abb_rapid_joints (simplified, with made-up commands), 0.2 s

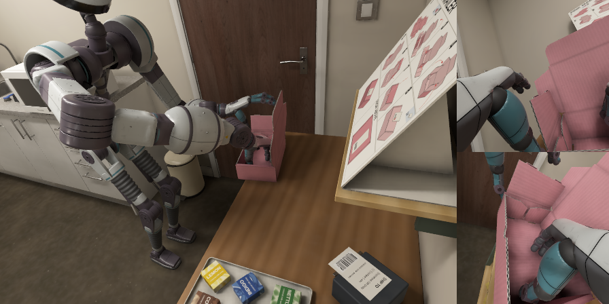R joints 114 33 -120 95 97 -24 -10, 715 -7 863, 0 1 -100, 41 91 1, 77, tips 21 9 153, 30 106 155, 6 107 154. L joints 21 21 -24 126 -49 -57 73, 670 185 957, 79 9 -61, -55 -36 -75, 119, tips 21 23 146, 30 -140 148, 6 -140 149. Torso joints 492. Base. Camera 1068 -832 1576, -42 70 -58, 90 40 -16
T_ROB_R: MoveAbsJ [113.5,32.7,-120.2,94.6,97.2,-23.9,-10.4], v10, fine, tool0;
T_ROB_R: g_MoveTo 77.1;
T_ROB_R: Set_thumb [21.2,8.8,153.2];
T_ROB_R: Set_index [29.9,106.0,154.9];
T_ROB_R: Set_middle [5.8,106.6,154.2];
T_ROB_L: MoveAbsJ [20.6,21.3,-24.4,125.7,-49.0,-57.1,72.5], v10, fine, tool0;
T_ROB_L: g_MoveTo 119.0;
T_ROB_L: Set_thumb [21.0,23.4,146.1];
T_ROB_L: Set_index [29.9,-139.6,147.7];
T_ROB_L: Set_middle [5.9,-140.3,148.7];
Set_torso [492.3];
Set_base [0.0,0.0,0.0];

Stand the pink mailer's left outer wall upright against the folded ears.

T_ROB_R: MoveAbsJ [112.6,32.3,-120.3,93.7,97.2,-23.6,-11.1], v50, fine, tool0;
T_ROB_R: g_MoveTo 75.5;
T_ROB_R: Set_thumb [21.3,13.5,153.5];
T_ROB_R: Set_index [29.9,106.9,154.6];
T_ROB_R: Set_middle [5.8,112.7,155.2];
T_ROB_L: MoveAbsJ [20.9,21.2,-24.6,125.7,-48.9,-57.5,72.0], v30, fine, tool0;
T_ROB_L: Set_thumb [22.0,16.9,150.1];
T_ROB_L: Set_index [29.9,-133.0,151.7];
T_ROB_L: Set_middle [5.9,-132.7,152.8];
Set_torso [491.4];
Set_base [-0.1,0.0,0.0];
